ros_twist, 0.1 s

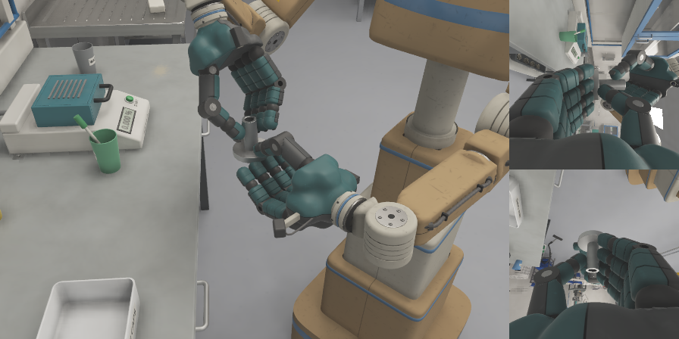R 530 -155 316, 12 56 -82, -97 23 2, 19, tips 0 -28 180, 43 17 184, 14 17 184, -14 17 184, -43 17 184. L 544 -103 262, -14 -99 -8, 1 -8 100, 6, tips 0 20 179, 43 -11 183, 14 -11 183, -14 -11 183, -43 -11 183. Camera 1064 325 783, -59 -51 -63, -66 75 0

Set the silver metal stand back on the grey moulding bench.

right_twist: {linear: {x: 0.000, y: 0.000, z: 0.000}, angular: {x: 0.00, y: 0.00, z: 0.00}}
right_gripper: {position: 0.015}
right_thumb: {thumb_x: 0.000, thumb_y: 0.000, thumb_z: 0.000}
right_index: {index_x: 0.000, index_y: -0.013, index_z: 0.000}
right_middle: {middle_x: 0.000, middle_y: -0.013, middle_z: 0.000}
right_ring: {ring_x: 0.000, ring_y: 0.027, ring_z: 0.000}
right_little: {little_x: 0.000, little_y: -0.013, little_z: 0.000}
left_twist: {linear: {x: 0.000, y: 0.000, z: 0.000}, angular: {x: 0.00, y: 0.00, z: 0.00}}
left_gripper: {position: 0.000}
left_thumb: {thumb_x: 0.000, thumb_y: 0.000, thumb_z: 0.000}
left_index: {index_x: 0.000, index_y: 0.000, index_z: 0.000}
left_middle: {middle_x: 0.000, middle_y: 0.000, middle_z: 0.000}
left_ring: {ring_x: 0.000, ring_y: 0.000, ring_z: 0.000}
left_little: {little_x: 0.000, little_y: 0.000, little_z: 0.000}
